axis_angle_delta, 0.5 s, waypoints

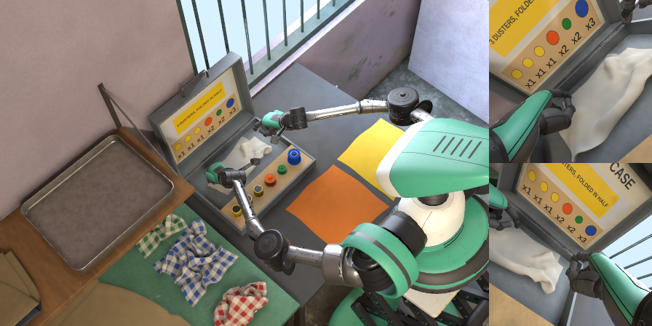R 694 -48 79, 9 -1 -100, 99 8 9, 0, tips 32 78 94, 28 110 122, 6 40 64, -10 38 59, -22 37 54. L 721 179 14, 9 0 -100, -99 13 -9, 0, tips 33 -78 94, 29 -110 121, 6 -40 64, -10 -37 58, -22 -37 54. Base. Camera -218 755 1751, 45 -33 -83, -70 -71 -10

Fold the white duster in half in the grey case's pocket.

right position: 0.0 0.0 0.0; rotation: 0.54 -0.11 0.83 0.4; thumb: 0.0 0.0 0.0; index: 0.0 0.0 0.0; middle: 0.0 0.0 0.0; ring: 0.0 0.0 0.0; little: 0.0 0.0 0.1
left position: 0.0 0.0 -0.5; rotation: -0.54 -0.38 -0.75 0.6; thumb: 0.0 0.0 0.0; index: 0.0 0.1 0.0; middle: 0.0 0.0 0.0; ring: 0.0 0.0 0.0; little: 0.0 0.0 0.0
base: 0.0 0.0 0.0
